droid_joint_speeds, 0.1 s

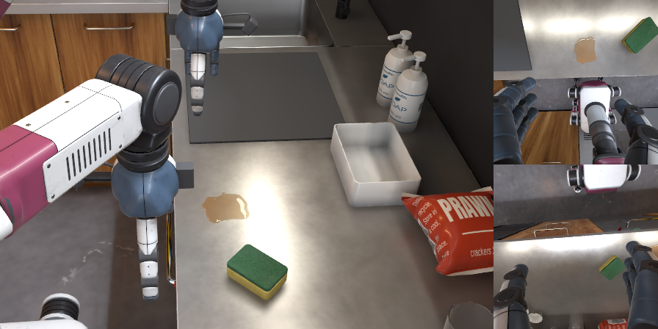R joints 151 42 57 111 129 85 145, 444 -204 261, 0 0 -100, 0 100 0, 126, tips 0 -75 145, 23 74 147, 0 74 147, -23 74 147. L joints 147 25 51 90 -44 -82 129, 526 156 271, 0 0 -100, -11 -99 0, 106, tips 0 63 145, 23 -60 147, 0 -60 147, -23 -60 147. Torso joints 206. Camera 485 -738 846, 11 76 -65, 99 -11 4

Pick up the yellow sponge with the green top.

[-0.03, 0.00, -0.02, 0.02, -0.02, -0.03, 0.00, 0.00, 0.000, 0.000, 0.000, 0.000, 0.000, 0.000, 0.000, 0.000, 0.000, 0.000, 0.000, 0.000, -0.44, -0.48, 0.15, -0.40, -0.05, 0.14, -0.30, 0.28, 0.000, -0.011, 0.001, 0.000, 0.014, 0.000, 0.000, 0.014, 0.000, 0.000, 0.014, 0.000, 0.012]
